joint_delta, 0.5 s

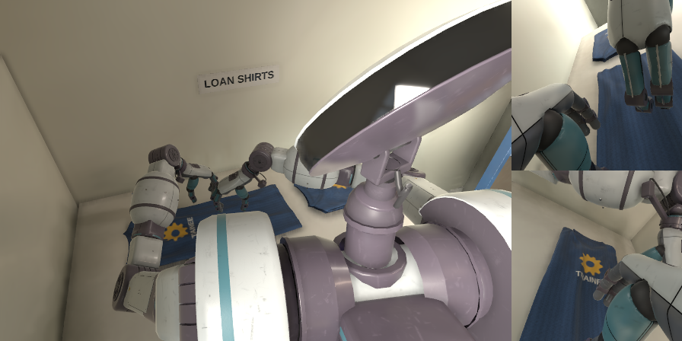R joints 76 18 -77 90 74 -57 -17, 641 184 125, 1 0 -100, 14 99 0, 66, tips 21 15 153, 30 101 155, 6 101 155. L joints 45 30 -13 84 62 -84 -46, 746 294 111, 0 0 -100, -54 84 0, 65, tips 21 -15 153, 30 -101 155, 6 -101 154. Torso joints 537. Base. Camera -206 192 959, 78 -9 -62, -12 -99 -1

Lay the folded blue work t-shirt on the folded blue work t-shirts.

R492457493458562482369501t500500500i500499500m500500500 L524489470449544474384501t500500500i500500500m500500500 B500500500
